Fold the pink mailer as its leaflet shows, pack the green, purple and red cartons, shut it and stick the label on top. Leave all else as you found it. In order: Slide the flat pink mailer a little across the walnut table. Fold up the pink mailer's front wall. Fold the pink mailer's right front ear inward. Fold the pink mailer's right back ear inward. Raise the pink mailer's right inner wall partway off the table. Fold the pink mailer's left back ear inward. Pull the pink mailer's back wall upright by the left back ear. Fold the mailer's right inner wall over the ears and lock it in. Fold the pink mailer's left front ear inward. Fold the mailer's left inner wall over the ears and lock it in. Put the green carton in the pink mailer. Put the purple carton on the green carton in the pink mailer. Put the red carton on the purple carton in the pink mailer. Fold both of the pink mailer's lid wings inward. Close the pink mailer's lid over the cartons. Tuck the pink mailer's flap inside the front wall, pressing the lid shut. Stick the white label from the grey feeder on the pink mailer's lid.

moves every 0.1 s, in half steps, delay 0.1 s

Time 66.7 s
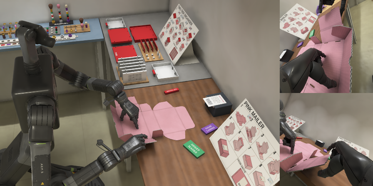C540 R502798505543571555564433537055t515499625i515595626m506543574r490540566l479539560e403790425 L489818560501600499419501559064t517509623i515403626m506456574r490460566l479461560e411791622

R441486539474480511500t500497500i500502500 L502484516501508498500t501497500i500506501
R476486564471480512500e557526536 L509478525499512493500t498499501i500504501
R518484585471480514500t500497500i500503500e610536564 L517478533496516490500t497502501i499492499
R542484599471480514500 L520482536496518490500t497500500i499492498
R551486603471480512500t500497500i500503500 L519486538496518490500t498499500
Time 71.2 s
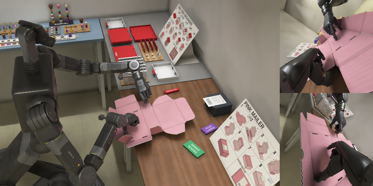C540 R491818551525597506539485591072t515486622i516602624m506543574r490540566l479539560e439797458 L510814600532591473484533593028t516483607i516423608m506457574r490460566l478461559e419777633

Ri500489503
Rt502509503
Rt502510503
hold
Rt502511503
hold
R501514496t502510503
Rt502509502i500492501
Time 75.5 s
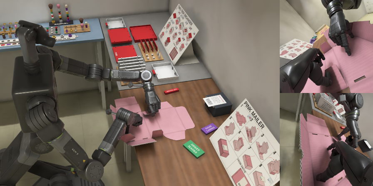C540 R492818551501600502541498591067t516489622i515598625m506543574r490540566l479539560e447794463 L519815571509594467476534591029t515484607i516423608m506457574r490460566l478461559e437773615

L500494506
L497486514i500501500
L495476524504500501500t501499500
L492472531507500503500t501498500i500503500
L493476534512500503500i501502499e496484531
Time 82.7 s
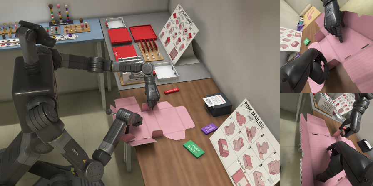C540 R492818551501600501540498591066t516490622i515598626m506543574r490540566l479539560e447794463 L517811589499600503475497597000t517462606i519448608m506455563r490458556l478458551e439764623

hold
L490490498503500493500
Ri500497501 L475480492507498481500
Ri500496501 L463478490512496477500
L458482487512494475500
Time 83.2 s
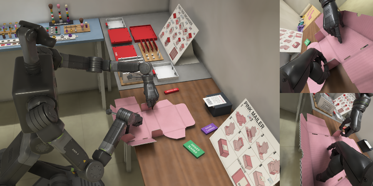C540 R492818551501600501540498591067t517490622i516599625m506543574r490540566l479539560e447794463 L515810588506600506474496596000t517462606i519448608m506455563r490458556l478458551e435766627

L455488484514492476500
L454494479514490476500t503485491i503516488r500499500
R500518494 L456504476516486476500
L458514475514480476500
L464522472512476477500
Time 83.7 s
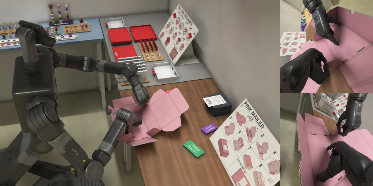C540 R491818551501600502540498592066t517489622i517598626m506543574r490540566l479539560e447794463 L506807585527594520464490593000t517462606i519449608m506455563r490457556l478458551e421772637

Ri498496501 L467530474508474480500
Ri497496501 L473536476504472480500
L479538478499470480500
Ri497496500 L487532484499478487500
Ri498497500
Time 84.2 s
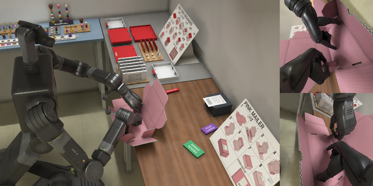C540 R491818551501600501540498592066t516490622i516598626m506543574r490540566l479539560e447794463 L498810580540585534441496580000t518462606i519448608m506455563r490457556l478458551e411781635

hold
Ri498498500
Ri498497500
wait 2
Ri498496501
hold
Ri499495501
Ri499494501
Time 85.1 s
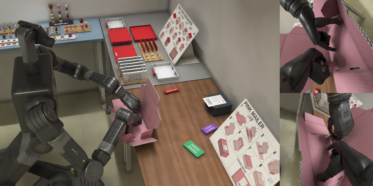C540 R491818551501600501540498592066t516490622i515599625m506543574r490540566l479539560e447794463 L498811579541584535437498578000t518463606i519448608m506455563r490457556l478458551e410784634

hold
hold
Lt503485493
hold
Ri500493501
hold
hold
hold
Ri499493502
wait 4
Ri499494501
Ri499495501
Ri499496500 Li504516487
hold
Ri499497500
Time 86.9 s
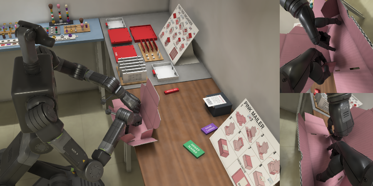C540 R491818551501600501540498592066t516490622i515598626m506543574r490540566l479539560e447794463 L498811579541584535437498578000t518463606i519448608m506455563r490457556l478458551e410784634

hold
hold
Ri499495501
hold
Ri500494501
hold
Ri500493502
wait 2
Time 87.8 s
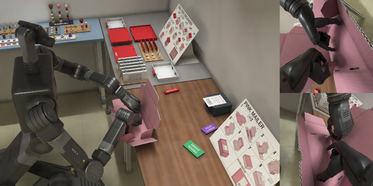C540 R491818551501600501540499592066t517490622i516599625m506543574r490540566l479539560e447794463 L498811579541584535437498578000t518463606i519449608m506455563r490457556l478458551e410784634

hold
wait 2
Ri499494501
Ri499495501e480514511
Re466524525
Ri499496500e458528535
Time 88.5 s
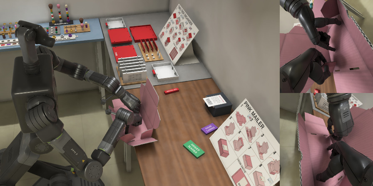C540 R491818551501600501540498592066t517490622i515598626m506543574r490540566l479539560e446795464 L498811579541584535437498578000t518463606i519449608m506455563r490457556l478458551e410784634

Re461526534
Ri499497500
hold
Ri500496501 Lt502485494
Ri500495501
hold
Ri500494501
Ri500493502
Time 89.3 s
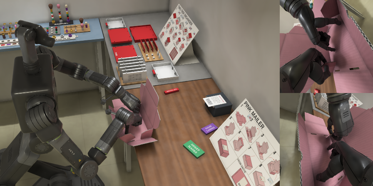C540 R491818551501600501540499592066t517490622i515599625m506543574r490540566l479539560e440799470 L498812579541584535437498578000t518463606i519449608m506455563r490457556l478458551e410783634

hold
Ri500492502
hold
Ri500493501
hold
Ri500494501
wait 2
R500504494
R499486491t502509504i500488503
R491456479502506501500t500500501i500492502
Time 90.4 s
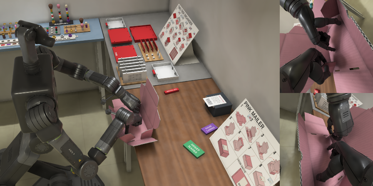C540 R491818551501600501540499591066t517491622i515599625m506543574r490540566l479539560e440799470 L498812579541584535437498578000t518463606i519449608m506455563r490457556l478458551e410784634

R484428465509510499500t498502502e492502482
R478420459516516498500t497495499i500511497
R477422456522522498500i500514497
R479428455526524500500i500514496
R485436453526526500500t499500500
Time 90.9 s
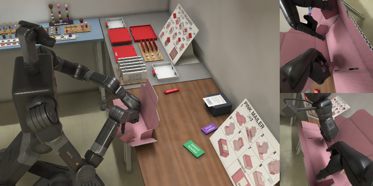C540 R487802543503599511551489586064t516491624i515595627m506543574r490540566l479539560e437800465 L498812579541584535437498578000t518463607i519449608m506455563r490457556l478458551e410784634

R496450447527526498500i500503499
R506466436525526497500t500503501i500502500
R519484426525524497500t500502500e435508459
R528494421527524498500t500502500e427506462
R531500418527526498500t500505501i500496501m500500499r500500499l500500499
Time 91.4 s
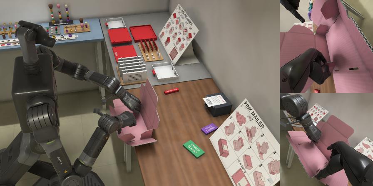C540 R487790528510594533568469567065t515492624i515601625m506543574r490540566l479539560e424803455 L498812579541584535437498578000t518463607i519449608m506455563r490457556l478458551e410784634

R531504418524526499500t500501500i500499500m500500499l500500499
R534506417524526499500m500500499l500499500
R534504417527526498500t500499500i499500500m500500501l500500501
R533504418527526498500t500505501i500495501m500500499l501500500e446502495
R530504419525526497500t500502500i500498500m500500501e453502505
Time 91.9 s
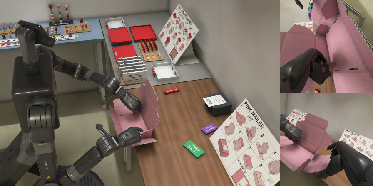C540 R495790507521583551580455540063t515494624i515600625m506543574r490540566l479539560e406803447 L498812579541584535437498578000t518463607i519449608m506455563r490457556l478458551e410783634

R530508426525526497500t500505501i500495501m500500499l500500499e458504513
R527512440525526497500t500499499i500501499m500500501r500500501l500500501
R520526467527526498500t500501500i500498500l500500501
R513538499527526498500t500508501i500492501m500500498r500501498l500501498e453510546
R507550531527526498500t499500500i500501500m500500501r499500500l500500499e449506546 L501510503
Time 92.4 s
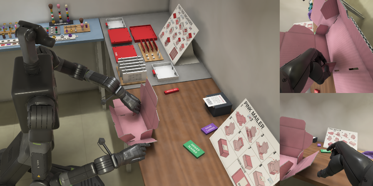C540 R502792490536569563584447509057t515498625i515595626m506543574r490540566l479539560e395804451 L498812578541584535437498578000t518463607i519449608m506455563r490457556l478458551e410783634

R501556552525526497500t500506501i500495501m500500499r500500499l500500499e448502544
R497562561525526497500t500496499i500504499m500500501r500500501l500500501e452500545
R496560559523524496500t500501500i500499500e462498541
R498538538516516498500t500512500i500489500m500500498r500500498l500500499e480498524
Rt501525500i501476500m500500497r500500497l501500497e492500510
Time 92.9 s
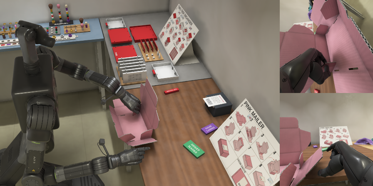C540 R503806502553552567581447477053t515500625i515593626m506543574r490540566l478539559e382804463 L498812579541584535437498578000t518463607i519449608m506455563r490457556l478458551e410784634

Rt500496499i500504499m500500501r500500501l501500501
Rt500488499l500500502
Rr500500502l500500502
R504500501r500500501
R502502512497500501500 L502510501500498500500
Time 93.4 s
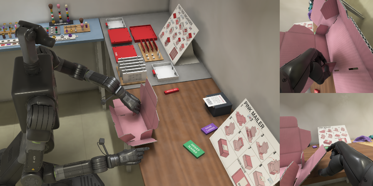C540 R503808503555550567581447473051t515502625i515592626m506543574r490540566l479539560e381804464 L498812579541584535437498578000t518463607i519449608m506455563r490457556l478458551e410784634

R498504532 L500512500499496497500
R494498541491498494500 L500514500t502484492
R495484539479492487500 L500512500
R496476531474484483500
R497474529474480483500
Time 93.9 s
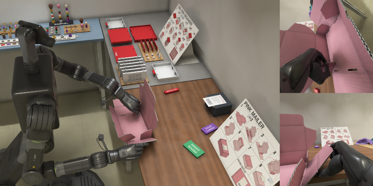C540 R502807510556553564579442479054t515500625i515594626m506544574r490540566l479539559e381805469 L497812578542584535436499577000t518463607i519449608m506455563r490457556l478458551e409785633

R497476529476476484500
R498478532476474486500
R497480533477472487500
R497482535477472488500
R496486537476472490500
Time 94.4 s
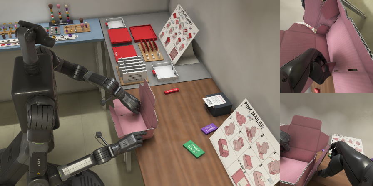C540 R500801518550559563571430510054t515500625i515594626m506544574r490540566l479539559e390804454 L497812578542584536436499577000t518463607i519449608m506455563r490457556l478458551e409785633

R496488537475470492500
R495492535475470497500
R495494533475472498500
R498496525480478501500 L502510501
hold
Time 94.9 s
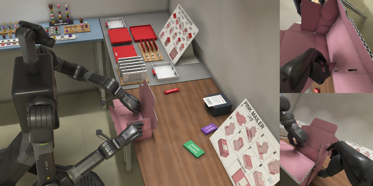C540 R498799527538571560560432542054t515500625i515594625m506544574r490540566l479539559e405802444 L497812578541584536436499577000t518463607i519449608m506455563r490457556l478458551e409785633

R500500504497496501500
hold
L502510501499500502500
hold
Ri502500500 L502516501
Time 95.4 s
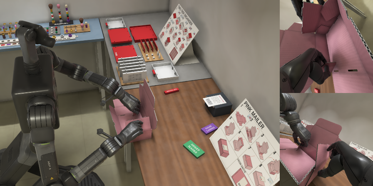C540 R498799529535573559558434548054t515500625i514594625m506544574r490540566l479539559e409801443 L498812578541584536436499577000t518463607i519449608m506455563r490457556l478458551e409785633

L501524503
R499500502t500499500i502501500 L501532503
R497500503497498503500i502502500 L501534503t502484491i504515489
R493500501493496506500t500496500i502505500 L501538503t502483490i503514491
R489500500492494510500
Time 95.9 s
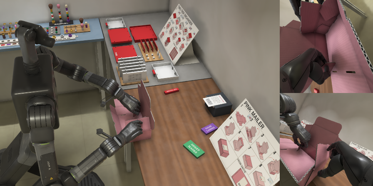C540 R497799528534574558558435549056t515499625i515595625m506544574r490540566l479539559e409801443 L498814578542583535436500577000t518464607i519449607m506455563r490457556l478458551e408785633

R487500499491492511500t500495500i502506500
R486498498489492511500i502504500
R479498498489496506500t500496499i503504499
R467502495491500501500t500497499
R457506495491504496500t500496499i503502499
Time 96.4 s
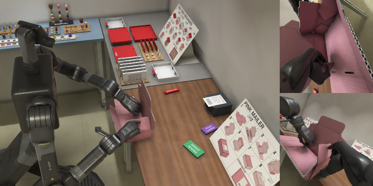C540 R492799527526580554560443556066t515493625i515605624m506544574r490540566l479539559e410800441 L498815578542584535436500577000t517464606i519449607m506455562r490457556l478458551e408786633

R451508493490508494500i502503499 L500524504501500503500
R456508497493512491500t500497499i502504499e421508524
R466510504496518488500e411510544
R478510511500524485500e405510565
R488510514503528482500e402506577
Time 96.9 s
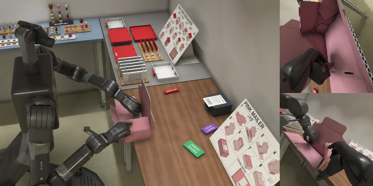C540 R482801525536581546562442553072t515488623i515608623m506544574r490540566l479539559e393801445 L498815578542583535435500576000t517464606i519449607m506455562r490457556l478458551e408786633

R493512517506530481500e407500581
R495512517506532481500i502498501e412492585
R497510518505528483500t500501501i502495502
R498506514501522487500
R502502512498516495500t500504501i500497501 L501524503
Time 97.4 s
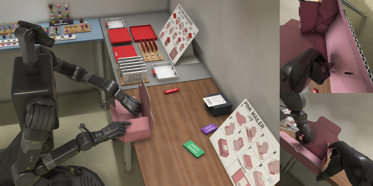C540 R480803529560571537563430533073t515488623i515608623m506544574r490540566l479539559e370801466 L498815578542583535436500576000t517464606i519449607m506455562r490457556l478458551e408786633

R505500509496510499500t500510503i500492503m500500499r500500499e482494538
R506498507497506501500t500503501i500494502m500500499r499500500e501500507
R506500502497502501500i501494502m500500499e513504479
Ri501495501m500500501e519506463
Ri501495502m500500501e525508454
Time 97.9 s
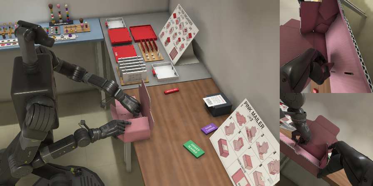C540 R480802530565570531564428528065t515493625i514603624m506544574r490540566l479539559e366800474 L498815578542583535436500577000t517464606i519449607m506455562r490457556l478458551e408786632

Rr501500500e526508452
R504504501e528506451 Le499498504
Re534504449
Ri501495502e540502445
R504502501t500502500e540502449
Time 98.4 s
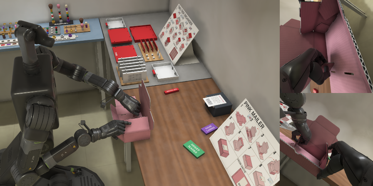C540 R480802530565570531563428529066t515492624i514603625m506544574r490540566l479539559e374801462 L498815578542583535436500576000t517464606i519449607m506455562r490457556l478458551e408785633

R507500503499502502500t500507501i501492502m500500499r500500499e530504473
R509498506497504503500t500514503i501485503m500500497r500500497l500500497e525506493
R512498507495502507500t500523503i501477503
R516498509494496510500t501528501i502473501m500500497r500500497l501500497
R520498508493492512500i502479500m500500497r500500497l501501498
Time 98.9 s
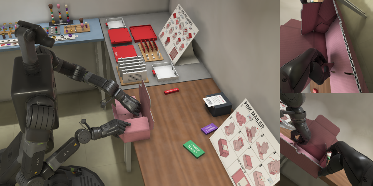C540 R481801531565571529565429528048t514503627i514589628m506544572r491540564l479539557e382803455 L498815578542584535436500576000t517464606i519449607m506455562r490457556l478458551e408785633

R520500508492490514500t501510500i501491500m500500497l501501498
R520502508492488514500t501521493i502480492m500500497r500500497l500500498
R522502509493486512500t500512497i500490497m500500499r500500499l500500499
R525502508493486512500t500503499i500501500m500500501r500500501l500500501
R524502510492484514500t501508498i500505502m500500502
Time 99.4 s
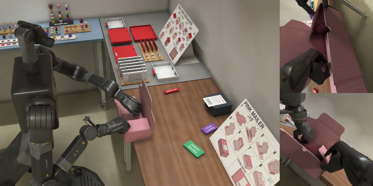C540 R485801533554578530569438538014t515525625i516563626m506544568r491540560l479540554e399803449 L498815578542583535435500576000t516464606i519449607m506455562r490457556l478458551e408785633

R517506511488480519500t502506499
R511508511487480523500
R507506509491486516500t502505499
Rt502501500
Rt502495502i501504501
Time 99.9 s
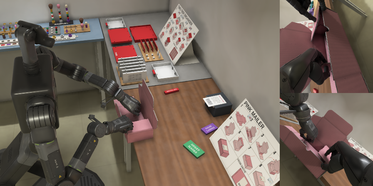C540 R487801534539588529570452552017t514524625i516569628m506544570r491540562l479540556e418800443 L498815578542583536435500576000t516464606i519449607m506455562r490457556l478458551e408785633

Rt502493503i500511501
Rt501475500i499513499m500500502r500500502l500500502
Rt500472498i499513497
Rt499476496i499515495m500500502
Rt499486497i500518493m500500502r499500502l500500502
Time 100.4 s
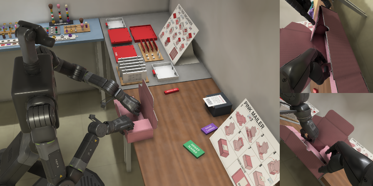C540 R487802535538588529570452553044t516503627i515581629m506544571r491540563l479540557e418799443 L498815578542583535435500576000t516464606i519449607m506455562r490457556l478458551e408785633

Ri500513494m500500502
Rt500499500i501506496r500500502
Ri501499499m500500501r500500501l500499501
Rt500503501i501496501
Rt500504500i500494502
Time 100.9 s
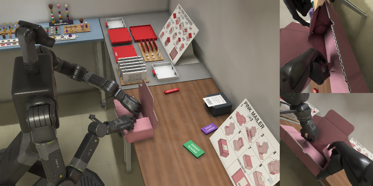C540 R487802535538588529570452553065t515491624i515597621m506544574r490540566l478540559e418800443 L498815578542583535435500576000t516464606i519449607m506455562r490457556l478458551e408785633

Rt500504501i500493503
Rt500504500i500492503
Rt500504500i500492503
Rt500505500i501491502
Rt500504499i501492501
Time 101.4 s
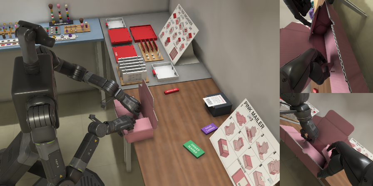C540 R487802535538588529570452553056t515497625i515591624m506544574r490540566l478539560e418800443 L498815578542583535435500576000t516464606i519449607m506455562r490457556l478458551e408785633

Rt499500500i500494501
Rt499505501i500492501
Rt500517501i501482499m500500497r500501498l501500498
Rt501530499i502471496r500500497
Rt502529498i503473495m500500497l501501497
